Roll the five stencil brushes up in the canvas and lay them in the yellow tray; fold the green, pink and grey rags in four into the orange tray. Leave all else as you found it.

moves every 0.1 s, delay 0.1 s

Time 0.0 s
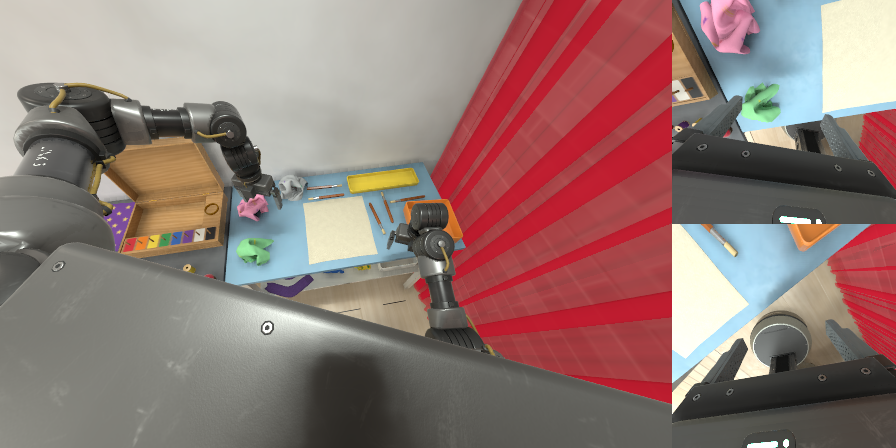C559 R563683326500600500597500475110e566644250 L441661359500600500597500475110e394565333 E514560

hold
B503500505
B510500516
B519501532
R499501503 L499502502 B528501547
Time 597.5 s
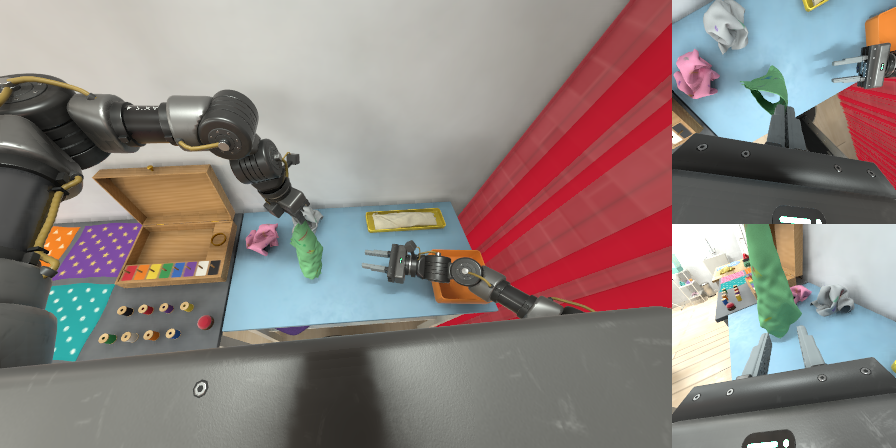C557 R525674324407526526527500596036e624628260 L479631332524597505579483441002e404552319 E495557

L499500499501507501500
L499499499502510501500
L499499499503512501500
L498498499503514501500
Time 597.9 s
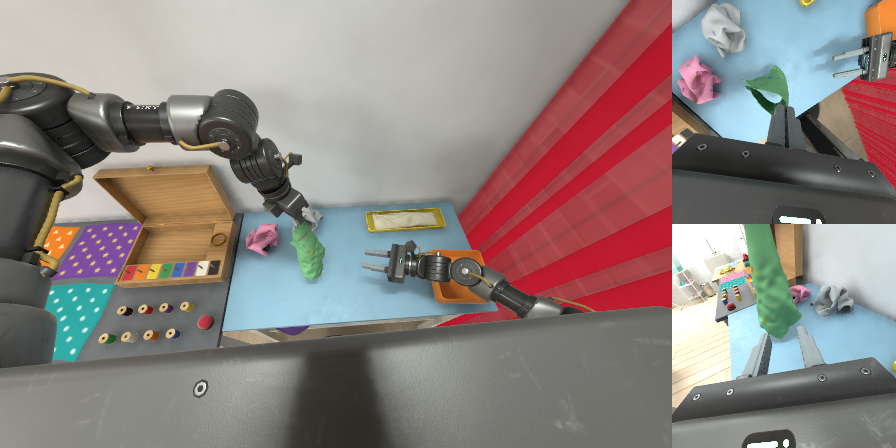C557 R525674324407526526527500596036e625628260 L479631332524597504573485433002e404551319 E495557

L498498499503516501500
L498499500503518501500
L498499500503518502500
L499498499503518502500
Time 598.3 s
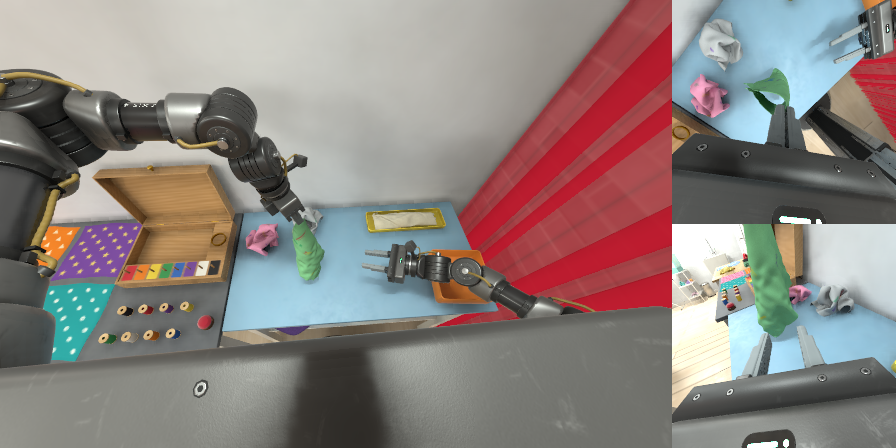C557 R525674324407526526527500596036e624628260 L478630332523597503556489418002e404550319 E495557

L499498499503518501500
L498499499503517501500
L498499499504517501500
L498499499504518501500
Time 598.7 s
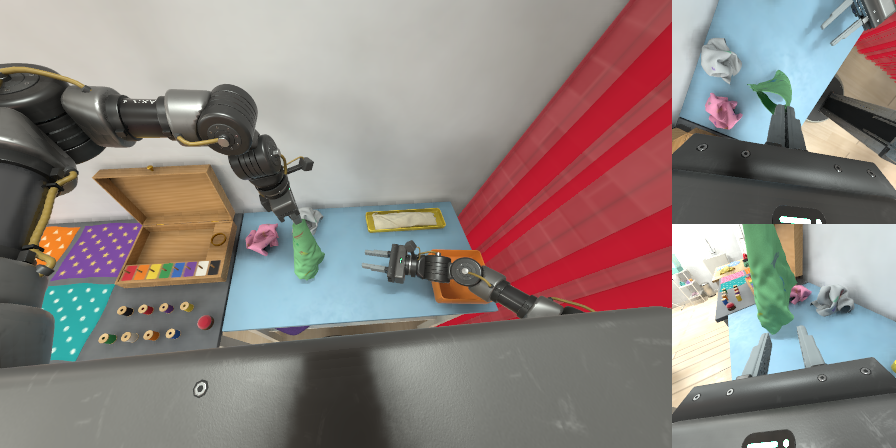C557 R525674324407526526527500596036e624628260 L477629332522598502533494406002e404549319 E495557

L498499499503518502500e501491500
L498498499503518502500
L499498499503518501500
L499498499503517501500
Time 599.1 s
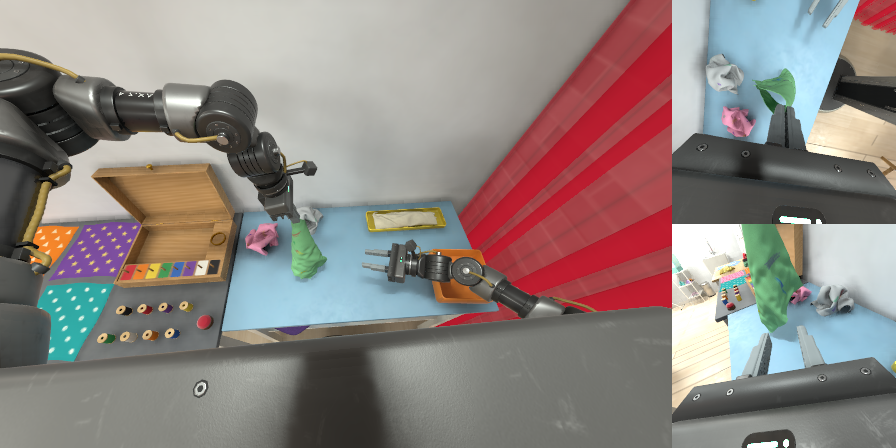C557 R525673324407526526527500596036e625628260 L477628331520598501507500400002e405545319 E495557

L498499499503517501500
L498499499504518501500
L498499499504518501500
L498499499503518501500
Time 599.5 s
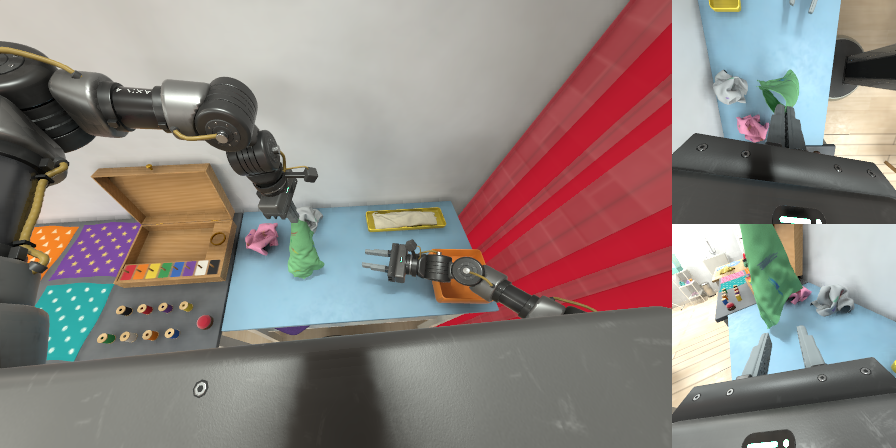C557 R525673324407526526527500596036e625628260 L476627331519598501481504402002e406543318 E495557

L499499500502518501500
L499499500502518501500
L499499499503518501500
L499499499503518501500
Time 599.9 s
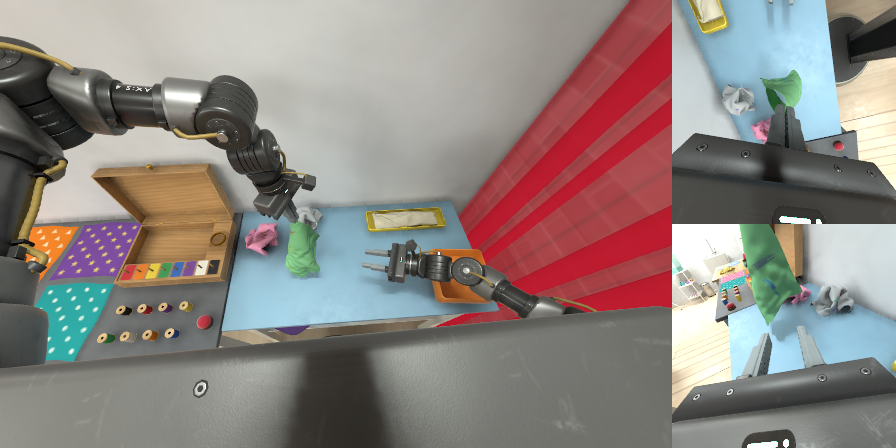C557 R525673324407526526527500596036e625628260 L475627331518598500456508411002e406542319 E495557

L499499499502517500500
L499499499501517500500e502494500
L499499499502518501500
L500499499502518501500
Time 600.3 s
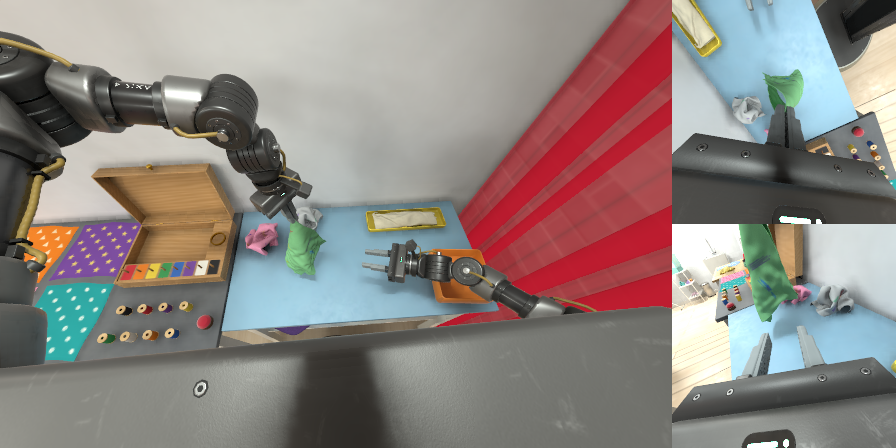C557 R525673324407526526527500596036e625628260 L475627330517599498434510425002e407541319 E495557

L500500499502518500500
L500499499502518500500
L499499499502518500500
L499499499502518501500
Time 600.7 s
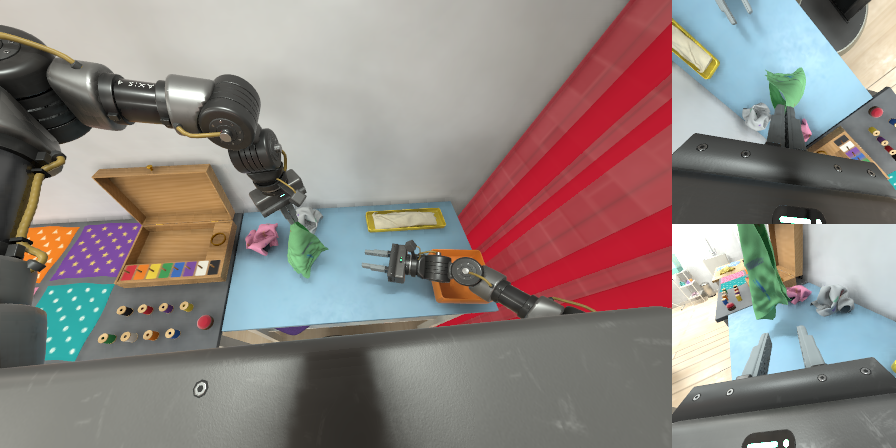C557 R525674324407526526527500596036e625628260 L475627330515599497417511445002e408540319 E495557

L500499499502518501500
L500499500502518500500
L499499500502518500500
L499499500502517500500
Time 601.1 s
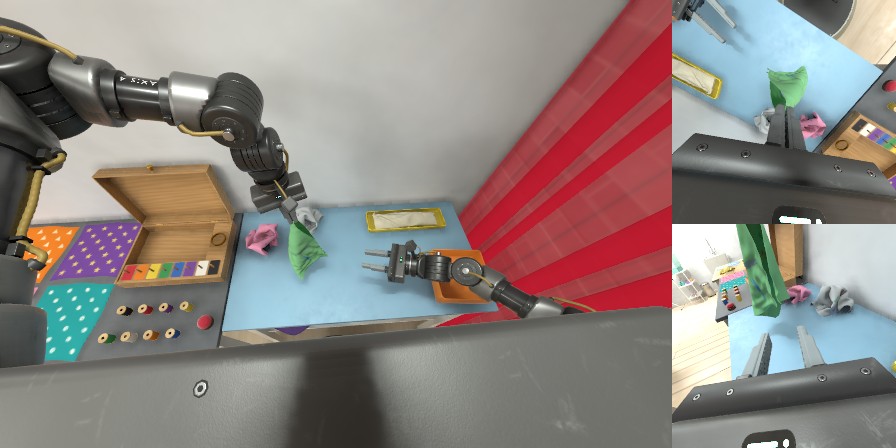C557 R525674324407526526527500596036e625628260 L475627330514599496405512470002e409538319 E495557

L499500499502517501500
L499500499501516501500e504492500
L500499499501514501500
R500500500 L500499500501511500500
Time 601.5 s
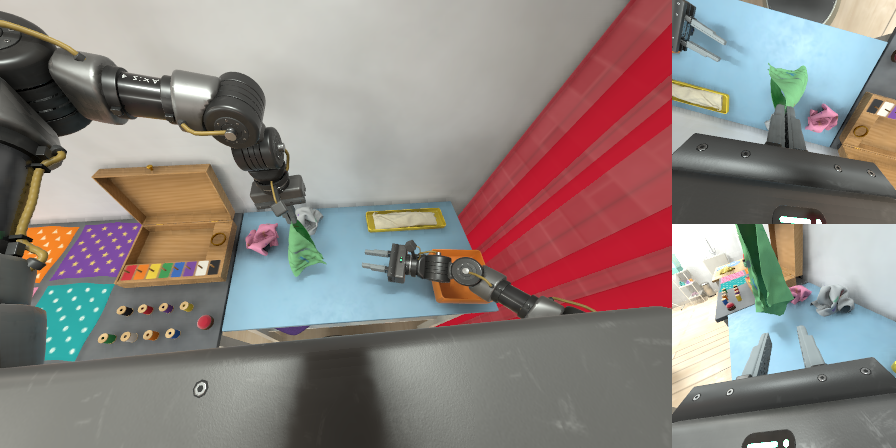C557 R525674324407526526527500596036e625628260 L474627329512599495401512494002e411536319 E495557

L500499500501508500500
L499499500501506500500
hold
L500500500500501500500
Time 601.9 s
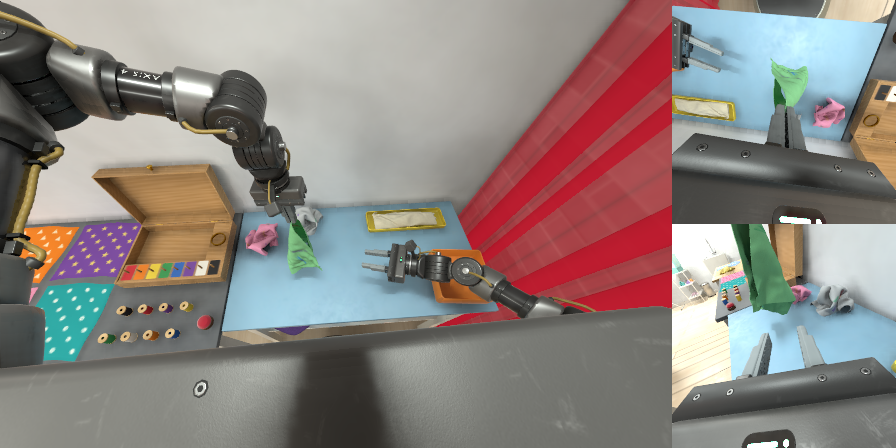C557 R525674324407526526527500596036e625628260 L474626329511599495401511508002e411535319 E495557

L500500500
hold
hold
hold
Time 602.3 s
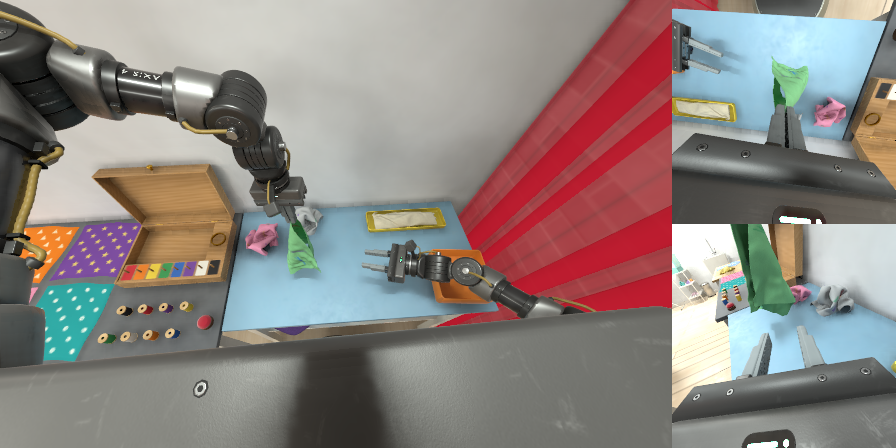C557 R525674324407526526527500596036e625628260 L474626329511599495401511508002e411535319 E495557

hold
hold
hold
hold
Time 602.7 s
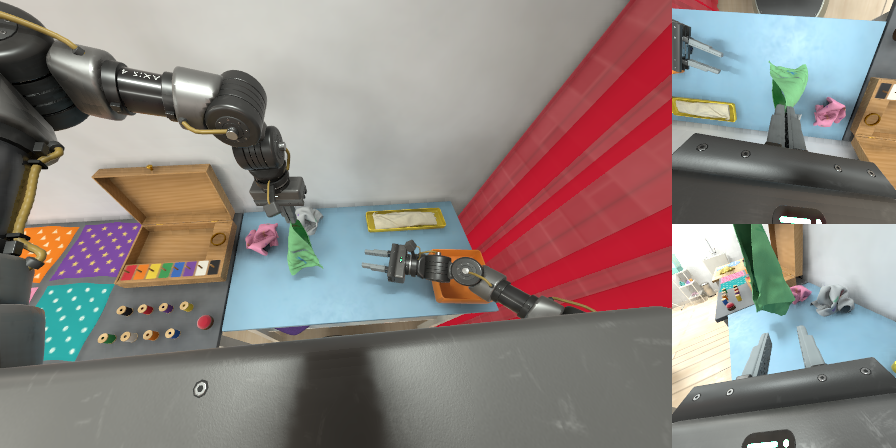C557 R525674324407526526527500596036e625628260 L474626329511599495401511508002e411535319 E495557

hold
hold
hold
hold
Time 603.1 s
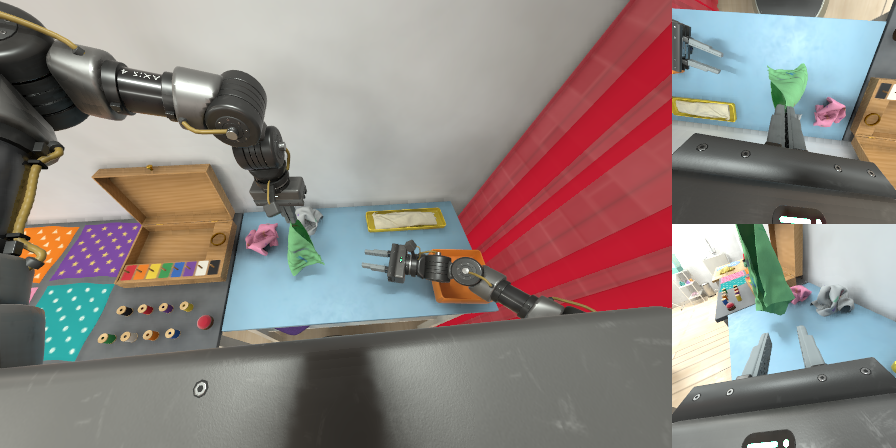C557 R525674324407526526527500596036e625628260 L474626329511599495401511508002e411535319 E495557

hold
R499500499
R497500499
R493500498
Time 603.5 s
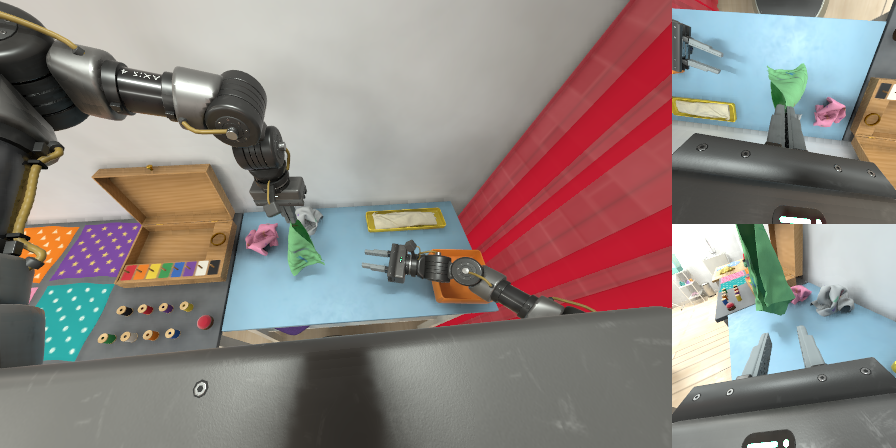C557 R525674324407526526527500596036e625628260 L474626329511599495401511508002e411535319 E495557

R489501498500499500497
R484502497
R481502496500499500500
R478502495
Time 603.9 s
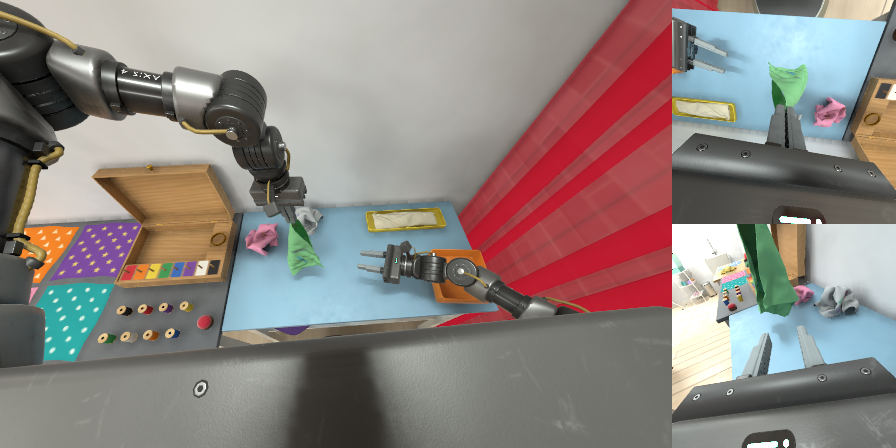C557 R521674323407526525526500597034e622630261 L474626329511599495401511508002e411535319 E495557

R477502495500499501500
R476502494
R477502494500499500497
R477502495500499500500
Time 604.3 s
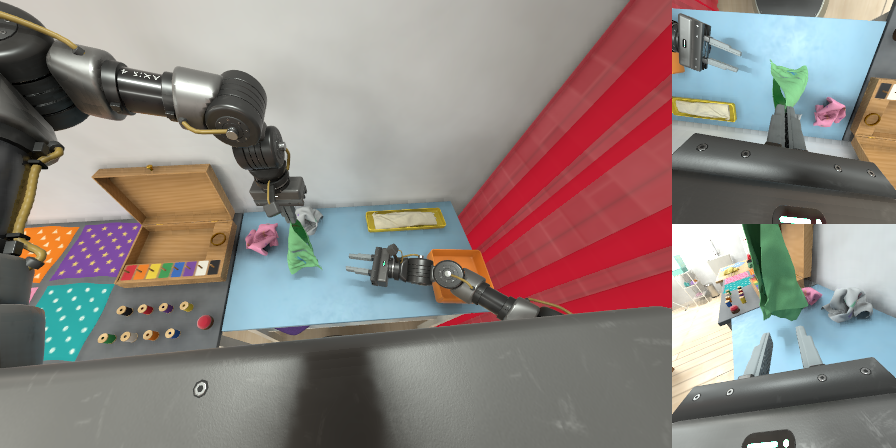C557 R511675321406525524525500597033e616634261 L474626329511599495401511508002e411535319 E495557

R479502495
R482502496
R487501497500499500500
R492501498
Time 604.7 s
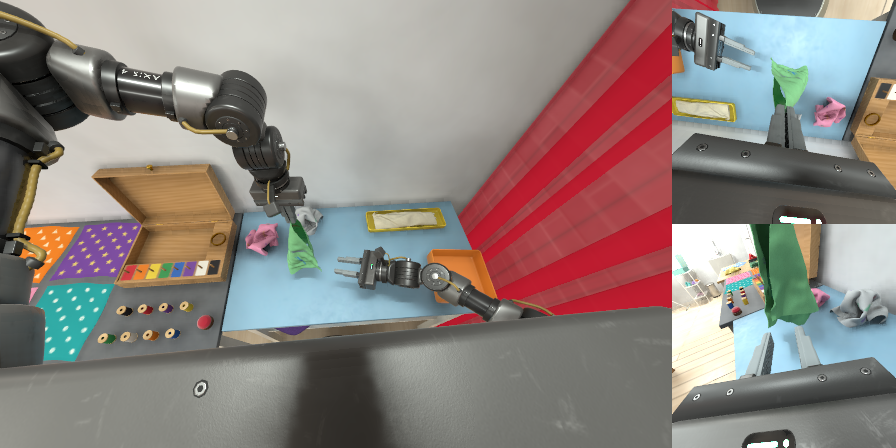C557 R502676319406525523524500597030e610637261 L474626329511599495401511508002e411535319 E495557

R496500498
hold
hold
R500500500
